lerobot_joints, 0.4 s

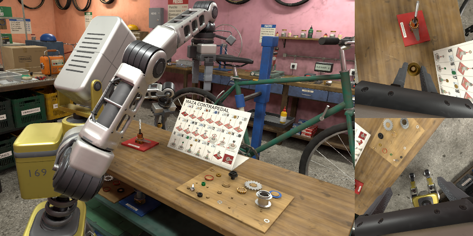R joints 150 -12 -132 39 -15 112 -138, 403 26 497, 0 0 -100, 0 -100 0, 110. L joints 101 82 -95 99 -109 109 118, 365 535 193, -12 40 -91, 96 28 0, 30. Torso joints 406. Base. Camera 121 -815 661, 23 92 -31, 97 -23 3
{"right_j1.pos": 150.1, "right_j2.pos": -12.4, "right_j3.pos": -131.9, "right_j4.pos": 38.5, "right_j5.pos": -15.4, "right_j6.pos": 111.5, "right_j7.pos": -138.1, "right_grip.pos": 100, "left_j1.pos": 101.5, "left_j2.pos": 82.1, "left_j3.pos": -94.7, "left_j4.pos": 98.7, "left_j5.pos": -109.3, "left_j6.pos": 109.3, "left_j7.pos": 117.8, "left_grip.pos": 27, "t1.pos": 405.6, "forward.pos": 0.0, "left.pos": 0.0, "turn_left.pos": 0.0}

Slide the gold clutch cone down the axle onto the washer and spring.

{"right_j1.pos": 150.1, "right_j2.pos": -12.4, "right_j3.pos": -131.9, "right_j4.pos": 38.5, "right_j5.pos": -15.4, "right_j6.pos": 111.5, "right_j7.pos": -138.1, "right_grip.pos": 100, "left_j1.pos": 100.2, "left_j2.pos": 87.3, "left_j3.pos": -92.5, "left_j4.pos": 84.9, "left_j5.pos": -113.3, "left_j6.pos": 108.2, "left_j7.pos": 112.3, "left_grip.pos": 0, "t1.pos": 405.6, "forward.pos": 0.0, "left.pos": 0.0, "turn_left.pos": 0.0}
